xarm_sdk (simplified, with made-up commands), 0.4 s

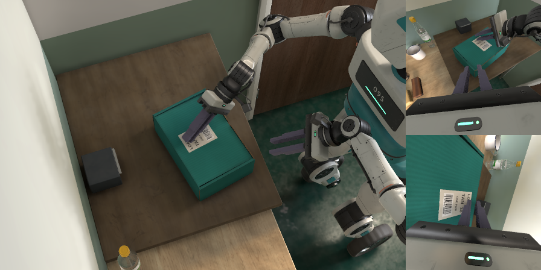R 632 -215 131, 78 21 -59, 59 7 80, 14. L 438 -35 226, 59 -43 -68, -51 -85 9, 24. Base. Camera 940 517 1722, -20 -40 -89, -90 44 0
right.set_servo_cartesian([632.0, -215.5, 130.7, 126.4, -4.0, 102.3])
right.set_gripper_position(94)
left.set_servo_cartesian([438.1, -34.9, 226.5, 172.2, -46.7, -25.2])
left.set_gripper_position(159)
base.move(0.0, 0.0, 0.0)

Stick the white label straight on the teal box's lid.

right.set_servo_cartesian([631.6, -215.7, 160.6, 126.4, -4.0, 102.3])
left.set_servo_cartesian([437.7, -34.8, 226.9, 172.2, -46.7, -25.2])
base.move(0.1, 0.0, 0.0)
